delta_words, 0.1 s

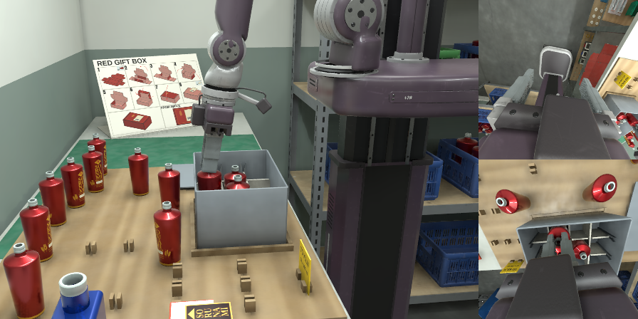R -60 297 827, -17 99 -3, -20 0 98, 14. L 438 206 615, 0 100 0, -99 0 -11, 94. Base. Camera 1277, 0 33 94, 100 0 0

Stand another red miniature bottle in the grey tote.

R right 1 down 23 tipaway 0 close 14 L right 1 B500500500
